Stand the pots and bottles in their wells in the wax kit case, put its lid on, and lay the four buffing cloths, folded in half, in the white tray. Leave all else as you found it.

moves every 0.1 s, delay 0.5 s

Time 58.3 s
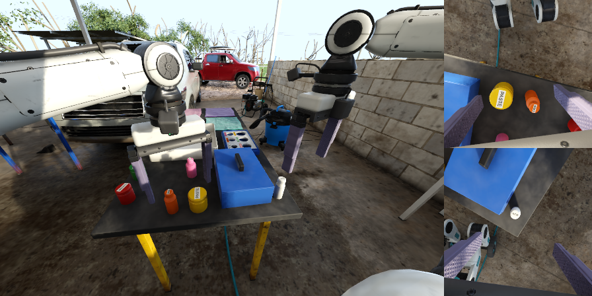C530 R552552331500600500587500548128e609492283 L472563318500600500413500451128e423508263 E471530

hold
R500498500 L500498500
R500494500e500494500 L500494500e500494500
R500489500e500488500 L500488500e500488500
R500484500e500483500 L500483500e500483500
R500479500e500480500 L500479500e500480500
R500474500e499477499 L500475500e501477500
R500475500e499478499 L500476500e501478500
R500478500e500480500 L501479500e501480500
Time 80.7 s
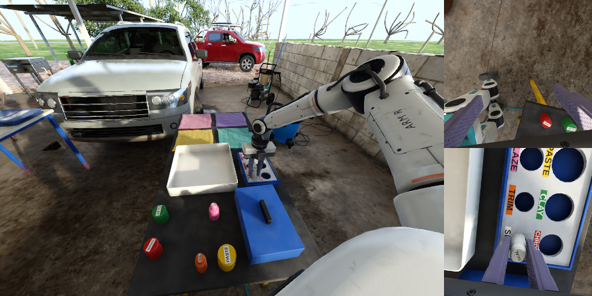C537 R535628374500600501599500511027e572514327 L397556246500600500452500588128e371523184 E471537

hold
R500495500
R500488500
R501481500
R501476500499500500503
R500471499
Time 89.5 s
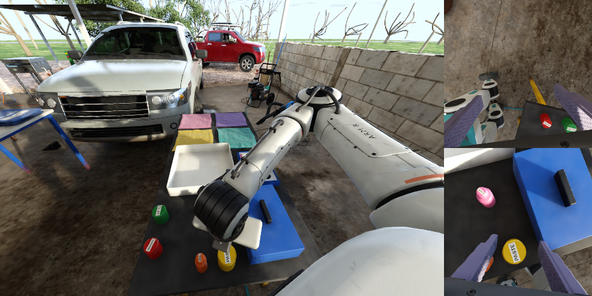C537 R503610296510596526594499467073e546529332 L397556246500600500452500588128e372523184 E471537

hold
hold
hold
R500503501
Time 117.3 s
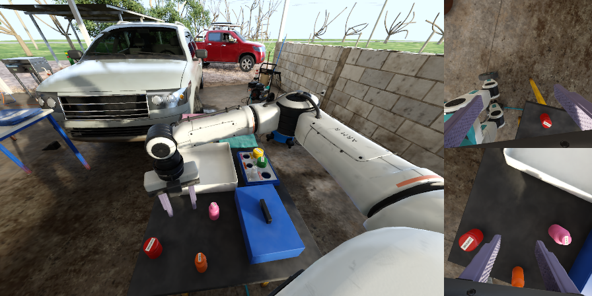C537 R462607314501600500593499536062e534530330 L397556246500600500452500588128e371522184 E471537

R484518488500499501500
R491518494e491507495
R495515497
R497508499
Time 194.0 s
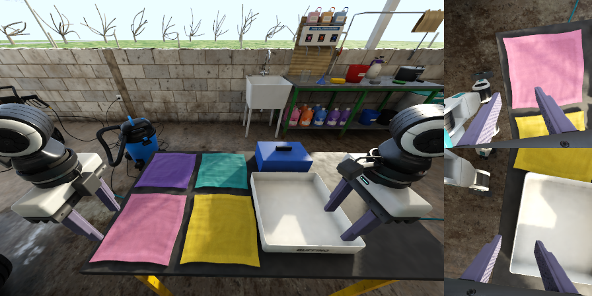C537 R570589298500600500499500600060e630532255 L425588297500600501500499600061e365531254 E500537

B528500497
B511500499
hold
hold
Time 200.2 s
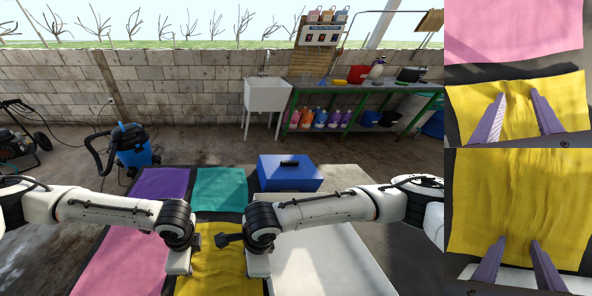C537 R518637289500600500500500600044e592556292 L473636290500600500500500600044e399555289 E500537

hold
R500503500500500500494 L500503500500500500494
hold
R500502501500500500493 L499502500499500500493
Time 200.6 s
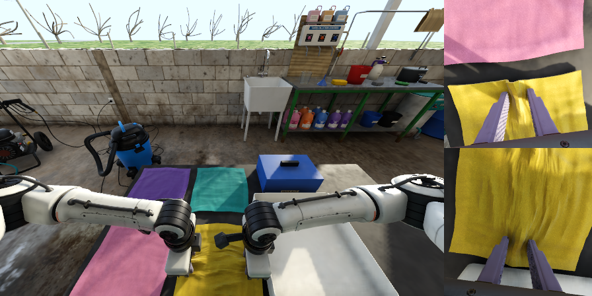C537 R518637289500600500500500600033e592556292 L473636290500600500500500600033e399555289 E500537

hold
R501502501500500500493 L499502500500500500493
hold
R501503500500500500496 L499503499500500500497
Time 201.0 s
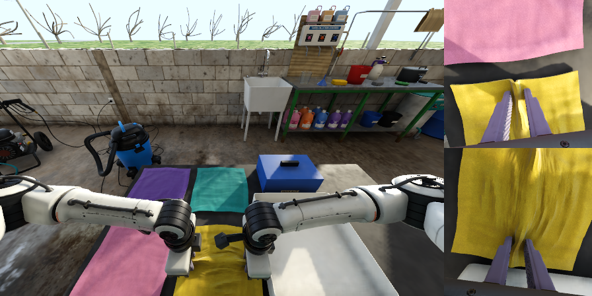C537 R518637289500600500500500600022e592556292 L473636290500600501500499600022e399555289 E500537

hold
hold
hold
hold
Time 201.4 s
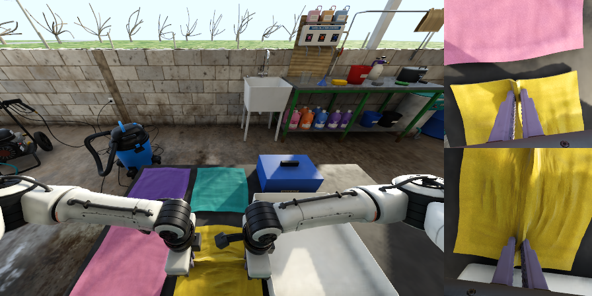C537 R518636289500600500500500600011e592556292 L473636290500600500500500600010e399555289 E500537

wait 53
R501499501 L499499500
R501494501 L499494500
R500488500 L500488500
R500483500 L500483500
R500479500 L499479500
R500476500 L500476500
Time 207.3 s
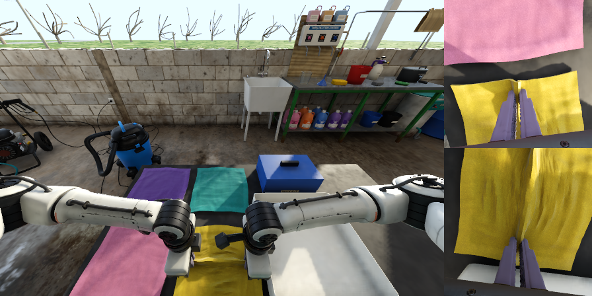C537 R518636289500600500500500600006e592556291 L473636290500600501500499600006e399554289 E500537

R500474500 L500474500
R500474500 L500474500
R500474500 L500475499
R500474500 L500475500
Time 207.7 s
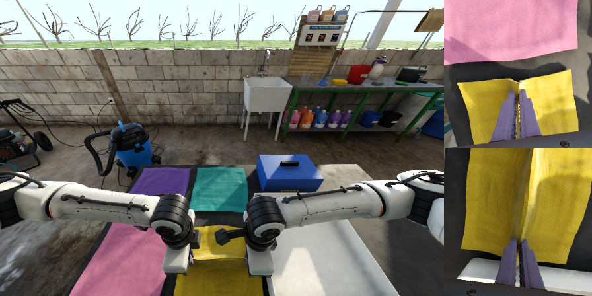C537 R518629289500600500500500600006e593553292 L473629290500600500500500600006e398551289 E500537

R500475500 L500474500
R500475500 L500474500
R500475500 L500475500e501484502
R500474500 L500475500e499484501
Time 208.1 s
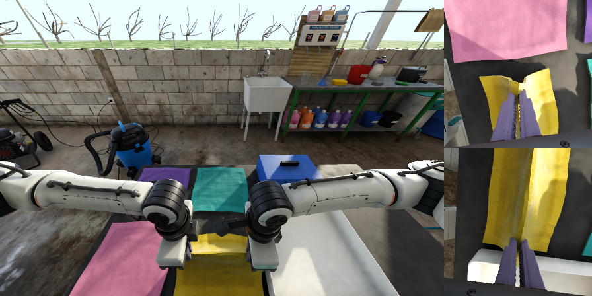C537 R518618289500600501500499600006e593547293 L473618290500600500500500600006e398546290 E500537

R500474500 L500474500e499485501
R500475500 L500475500
R500478500 L500478500
R500481500 L500481501
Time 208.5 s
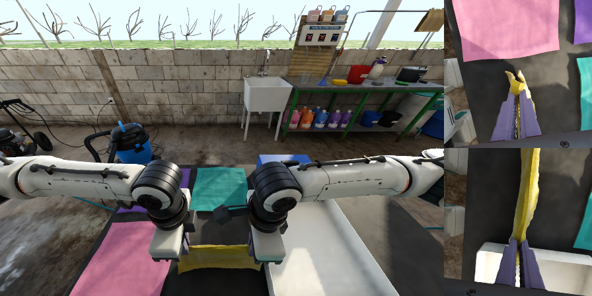C537 R518606289500600501500499600006e593541294 L473606290500600501500499600006e397539291 E500537

R500487500 L500486500
R500491500 L500491500
R500495500 L500495500
hold
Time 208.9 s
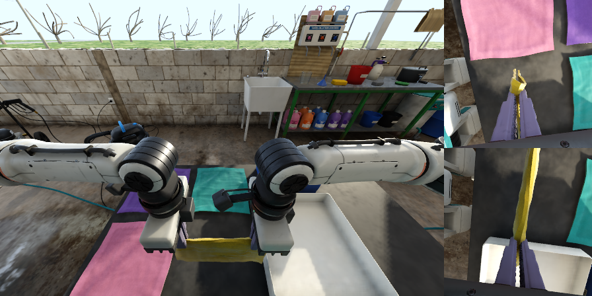C537 R518595289500600501500499600006e593535294 L473595290500600500500500600006e398534291 E500537

hold
hold
hold
hold
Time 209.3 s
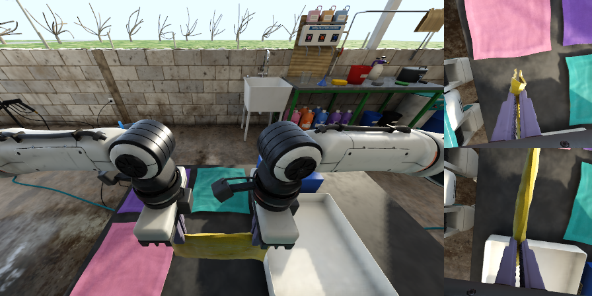C537 R518591289500600500500500600006e592533295 L473591290500600500500500600006e398531291 E500537

hold
hold
hold
hold
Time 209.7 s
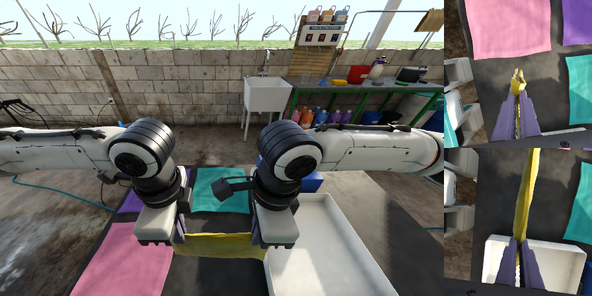C537 R518591289500600500500500600006e592533295 L473591290500600500500500600006e398531291 E500537

hold
hold
hold
hold
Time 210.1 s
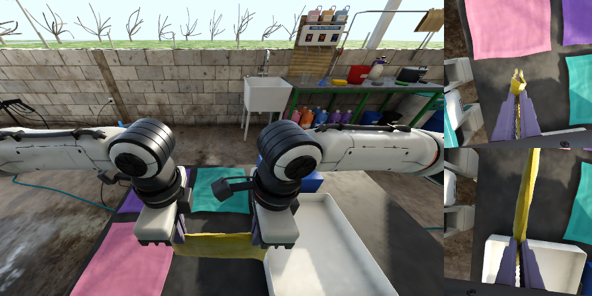C537 R518591289500600500500500600006e592533295 L473591290500600500500500600006e398531291 E500537

hold
hold
hold
B500500493
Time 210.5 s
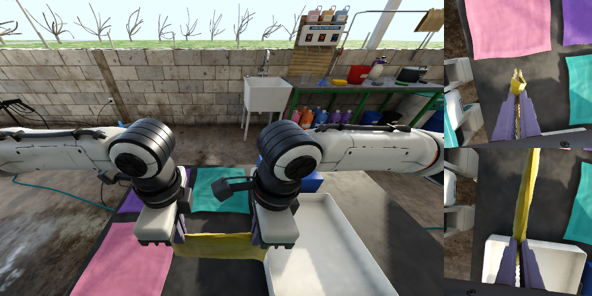C537 R518591289500600500500500600006e592533295 L473591290500600500500500600006e398531291 E500537

B500500477
R501500500 B500500459
B500500448
L501500500 B500500445
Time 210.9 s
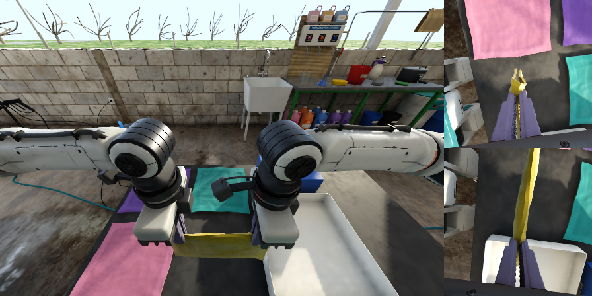C537 R518591289500600500500500600006e592533295 L473591290500600500500500600006e398531291 E500537

B499500452
B499500467
B500500486
hold
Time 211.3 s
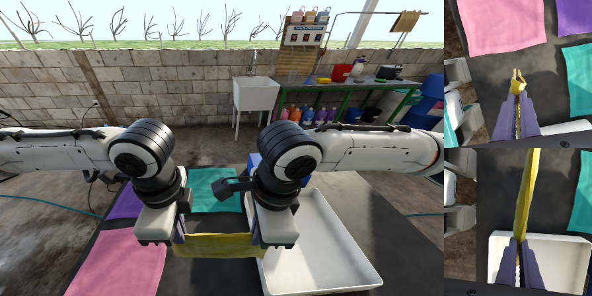C537 R518591289500600500500500600006e592533295 L473591290500600500500500600006e398531291 E500537

hold
hold
hold
hold
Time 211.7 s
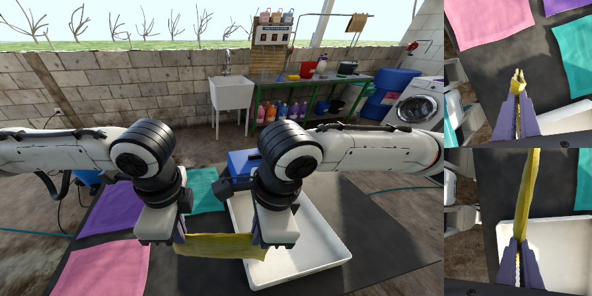C537 R518591289500600500500500600006e592533295 L473591290500600500500500600006e398531292 E500537

hold
hold
hold
hold
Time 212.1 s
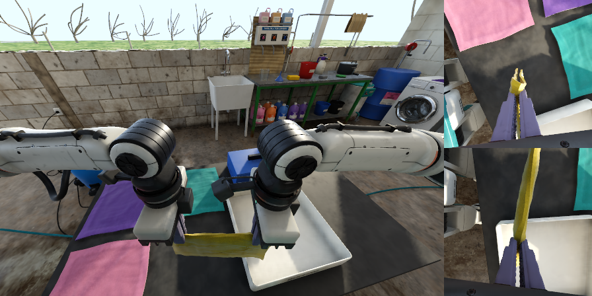C537 R518591289500600500500500600006e592533295 L473591290500600500500500600006e398531292 E500537

hold
hold
hold
hold
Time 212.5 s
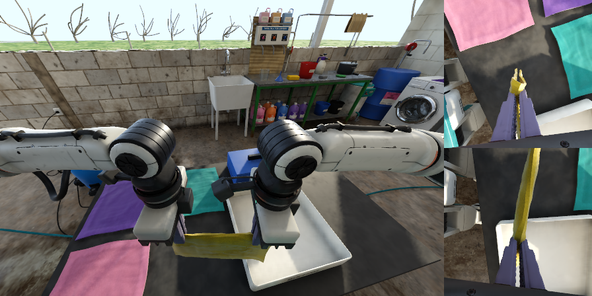C537 R518591289500600500500500600006e592533295 L473591290500600500500500600006e398531291 E500537

hold
hold
hold
hold
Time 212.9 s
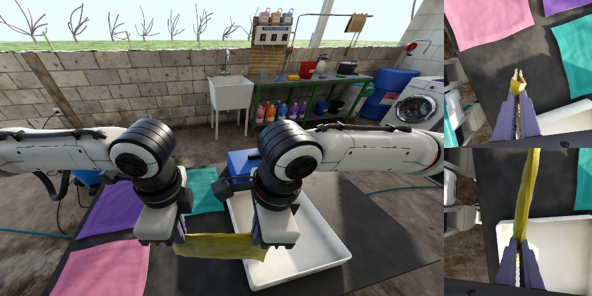C537 R518591289500600500500500600006e592533295 L473591290500600500500500600006e398531291 E500537

hold
hold
R503500504 L503500503
R507500509501501500500 L507500507501501500500
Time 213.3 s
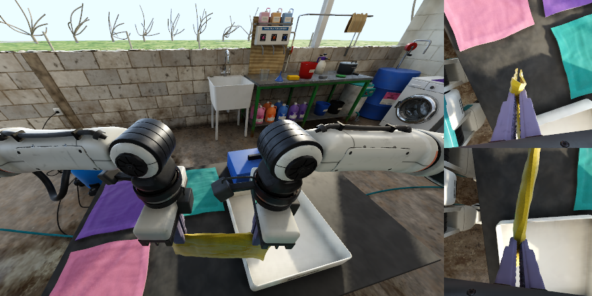C537 R518591289500600500500500600006e592533295 L473591290500600500500500600006e398531291 E500537

R511500514501500500500 L510500511501500500500
R514500518502498500500 L513500513502498500500
R516500523502496500500 L517500516502497500500
R519499526502496500500 L520500520502496500500
R520499527503496500500 L520500521503496500500
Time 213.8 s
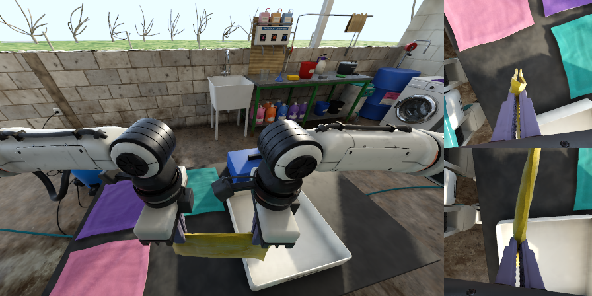C537 R519591290500600501500499600006e594533294 L474591291500600500500500600006e400531292 E500537

R520500528503496500500 L520500521503496500500
R520500528503496500500 L521499521503495500500
R520500528503496500500 L521500521503495500500
R520500527503496500500 L521500521503496500500
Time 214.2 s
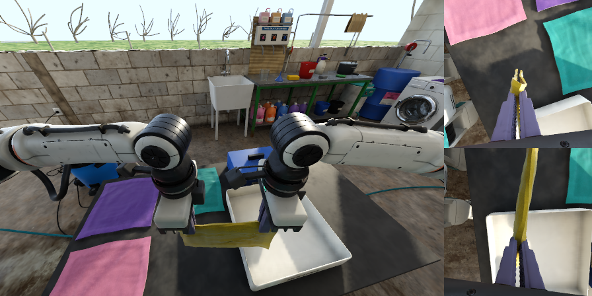C537 R525591299500600503496497600006e601534290 L480591297500600503497497600006e407531296 E500537

R520499527503496500500 L520500520503496500500
R520499527503495500500 L520499520503496500500
R519500527503495500500 L521499521503496500500
R519500528503496500500 L521500521503496500500
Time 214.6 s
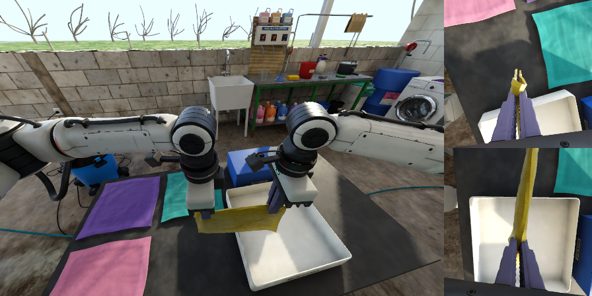C537 R534591311499600507490493599006e607535285 L489591307499600506490493599006e416530299 E500537

R520500528503497500500e506497495 L521500521503496500500
R520501527504498501500 L520501523504497500500
R520502526505498501500 L520502524505498500500
R520503526505499501500 L521502525505499501500e524496499
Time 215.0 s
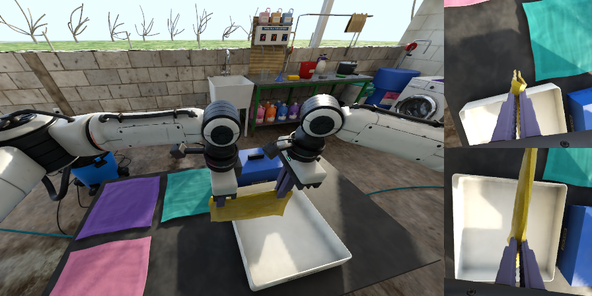C537 R543591323498599510483490598006e611535282 L498591316498599510484490598006e427530301 E500537

R520503526505500501500 L521503526505500501500e527497499
R520504526505500501500 L520504526505501501500e526499498
R518506524504500500500 L518507524505500500500
R512515519503500500500 L512515519504500500500
